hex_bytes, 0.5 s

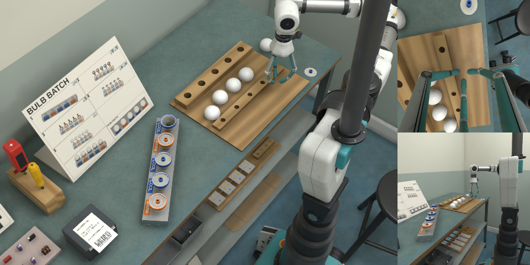R 284 1415 1349, 0 100 0, 17 0 -99, 21, tips 0 -17 200, 14 9 200, -15 9 200. Base. Camera 1488, 0 79 61, 100 0 0

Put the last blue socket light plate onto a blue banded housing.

D4B5438838047FF9D9E0C800800800800800800800800800800800800
